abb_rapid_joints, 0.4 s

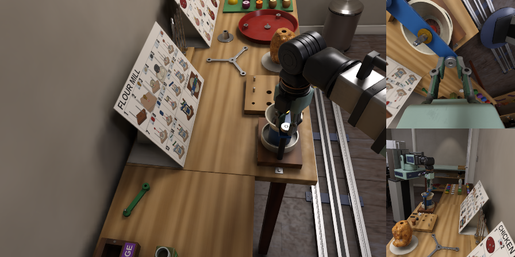R joints 18 92 37 37 0 -92 81, 559 -162 181, 0 0 -100, -99 15 0, 26. Torso joints 695. Camera 377 333 779, 48 -44 -76, -76 -64 -11
MoveAbsJ [17.5,92.5,37.1,37.0,-0.2,-92.4,81.3], vmax, fine, tool0;
g_MoveTo 25.8;
Set_torso [695.2];

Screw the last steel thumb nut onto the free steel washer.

MoveAbsJ [17.5,92.2,37.2,37.1,-0.3,-92.3,139.7], vmax, fine, tool0;
g_MoveTo 17.8;
